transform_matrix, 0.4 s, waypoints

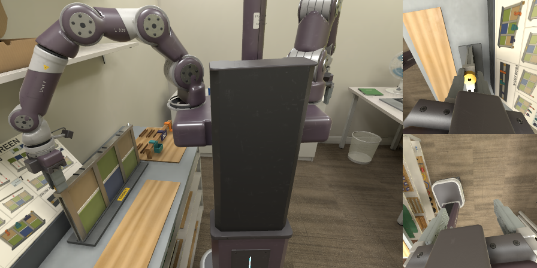R 295 -355 333, 0 0 -100, 0 -100 0, 94. L -135 578 261, 0 0 -100, 46 89 0, 24. Base. Camera -637 115 683, 88 4 -47, 2 -100 -5
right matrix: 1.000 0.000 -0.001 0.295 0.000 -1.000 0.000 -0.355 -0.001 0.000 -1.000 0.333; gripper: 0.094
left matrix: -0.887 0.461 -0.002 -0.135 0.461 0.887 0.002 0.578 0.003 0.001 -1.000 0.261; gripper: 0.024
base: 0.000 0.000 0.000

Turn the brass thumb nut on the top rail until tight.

right matrix: 1.000 0.000 -0.001 0.295 0.000 -1.000 0.001 -0.355 -0.001 -0.001 -1.000 0.333
left matrix: -0.114 0.993 0.001 -0.135 0.993 0.114 0.003 0.578 0.002 0.001 -1.000 0.262; gripper: 0.015
